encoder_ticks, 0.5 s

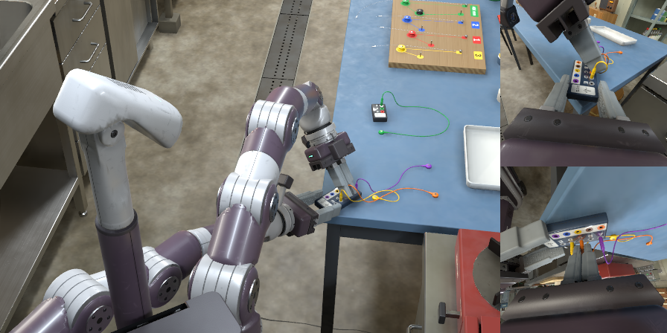R joints 45 61 -3 63 147 -85 -46, 297 -600 38, -64 -14 -76, 20 -98 1, 5. L joints -69 79 21 14 135 14 42, 306 -550 16, 19 -95 -24, -98 -19 0, 49. Torso joints 608. Camera -773 171 1216, 68 -34 -65, -46 -89 -2
2562,2739,2016,2765,3715,1078,1528,5,1266,2951,2282,2211,3582,2206,2524,49,608

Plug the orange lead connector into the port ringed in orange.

2559,2732,2008,2753,3678,1106,1433,0,1264,2962,2254,2254,3560,2194,2542,39,606
